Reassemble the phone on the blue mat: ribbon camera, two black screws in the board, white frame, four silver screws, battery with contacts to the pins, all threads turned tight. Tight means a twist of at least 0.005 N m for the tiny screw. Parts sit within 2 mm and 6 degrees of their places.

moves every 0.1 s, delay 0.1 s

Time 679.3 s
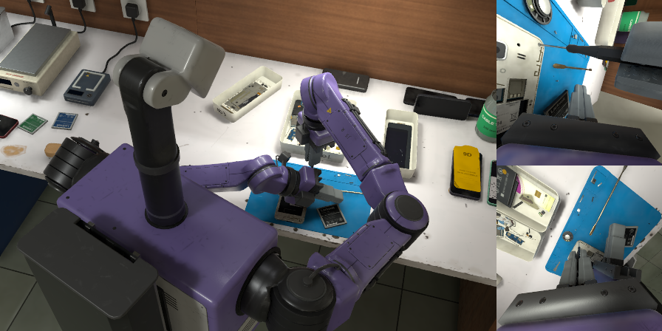C549 R536771492500600500534500406007e567726414 L553784475588547507547412495000e422772475

R500504501500573501500
R500505501500573501500
R500505501500573501500
R501505501500573501500e489521501
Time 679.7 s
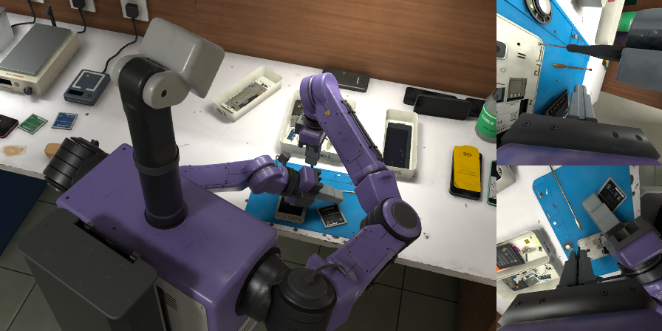C549 R536771492500600500449501414007e564732415 L553784475588547507547412494000e422772475

R501505501500573501500e488523500
R501505500500573501500
R501505500500573500500
R501505500500569500500
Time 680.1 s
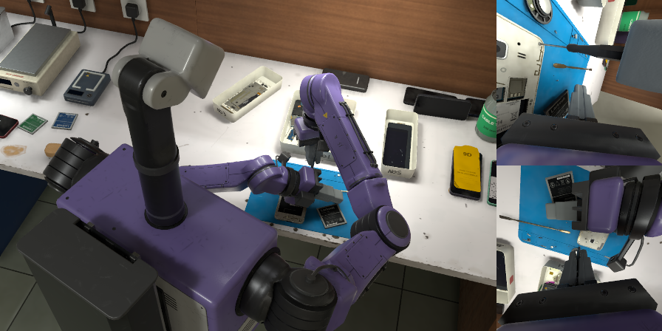C549 R537771493500600500401500485007e561738415 L553784475588547507547412494000e422772475

R501505500500548501500
R500505500500525501500
R500505500
hold
